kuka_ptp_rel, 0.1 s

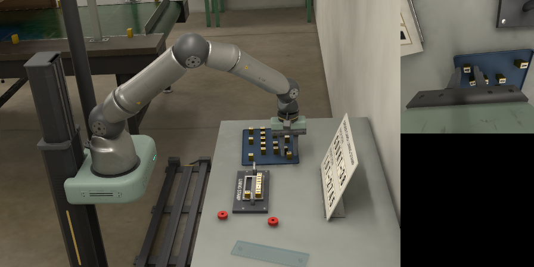R joints 12 47 34 90 -31 52 120, 604 103 29, 0 0 -100, -100 -4 0, 30. Torso joints 463. Base. Camera 596 -1552 977, -15 87 -46, 99 12 -9

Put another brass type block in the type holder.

GRIP(0.0)
